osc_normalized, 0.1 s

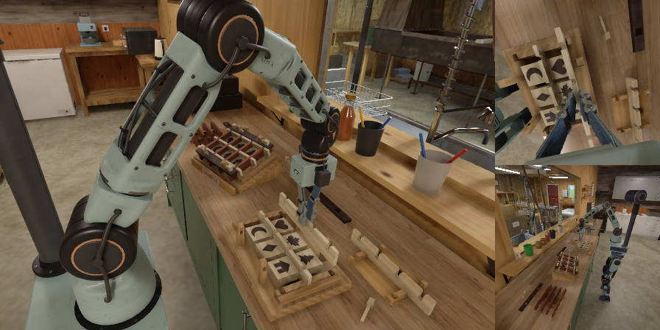R 501 90 128, 0 0 -100, 100 0 0, 9. Base. Camera 85 -436 650, 36 79 -49, 91 -41 2

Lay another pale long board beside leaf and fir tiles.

[-0.004, 0.000, -0.011, 0.000, 0.000, 0.000, 1.00, 0.000, 0.000, 0.000]
